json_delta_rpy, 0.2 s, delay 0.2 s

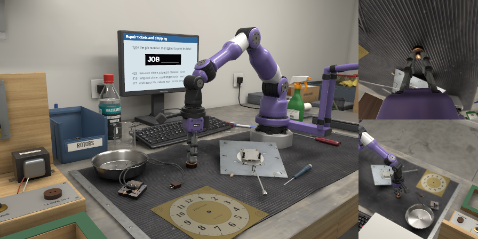R 389 10 32, 0 0 -100, -37 -93 0, 11. Camera 901 606 315, -60 -77 -22, -79 61 1

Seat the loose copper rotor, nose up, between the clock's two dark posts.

{"arm": {"position": {"x": -1.1, "y": 1.1, "z": 28.5}, "rotation": {"roll": -0.7, "pitch": 0.8, "yaw": -1.3}, "grip": 0.00}}
